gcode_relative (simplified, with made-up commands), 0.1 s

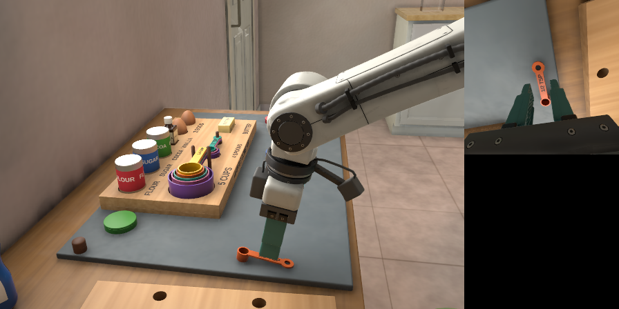R 562 295 52, 18 -1 -98, 4 100 0, 29. Base. Camera 502 810 436, 20 -89 -41, -98 -20 -4

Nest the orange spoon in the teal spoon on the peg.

G91 G1 X0.3 Y-1.3 Z-4.5 A1.3 B0.2 C0.1 S29.0
